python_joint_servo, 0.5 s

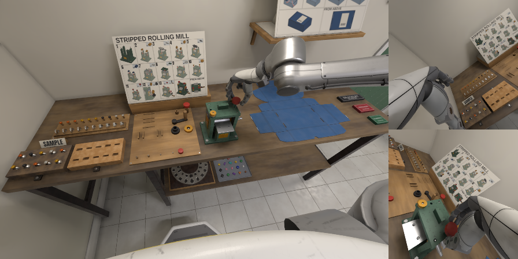R joints 76 85 -85 132 62 -43 45, 571 -255 197, 0 -1 -100, 84 54 -1, 36, tips 14 24 133, 26 76 135, 6 77 135, -11 46 61. L joints -1 90 47 122 95 -98 32, 435 516 445, 0 0 -100, -100 0 0, 104, tips 9 10 133, 25 -112 135, 6 -113 135, -11 -113 131. Torso joints 714. Base. Head -9 51. Camera 128 -11 599, 61 -10 -78, -16 -99 0
right.servo_j([1.334, 1.486, -1.482, 2.312, 1.087, -0.753, 0.781])
right.gripper.move(0.036)
right.move_thumb(0.014, 0.024, 0.133)
right.move_index(0.026, 0.076, 0.135)
right.move_middle(0.006, 0.077, 0.135)
right.move_ring(-0.011, 0.046, 0.061)
left.servo_j([-0.015, 1.565, 0.820, 2.129, 1.655, -1.707, 0.557])
left.gripper.move(0.104)
left.move_thumb(0.009, 0.010, 0.133)
left.move_index(0.025, -0.112, 0.135)
left.move_middle(0.006, -0.113, 0.135)
left.move_ring(-0.011, -0.113, 0.131)
torso.move(0.714)
base.move(0.000, 0.000, 0.000)
head.move(-0.158, 0.897)

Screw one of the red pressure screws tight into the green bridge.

right.servo_j([1.363, 1.384, -1.332, 1.976, 2.119, -0.915, -0.755])
right.gripper.move(0.028)
right.move_thumb(0.015, 0.030, 0.134)
right.move_index(0.026, 0.072, 0.135)
right.move_middle(0.007, 0.073, 0.135)
right.move_ring(-0.011, 0.043, 0.071)
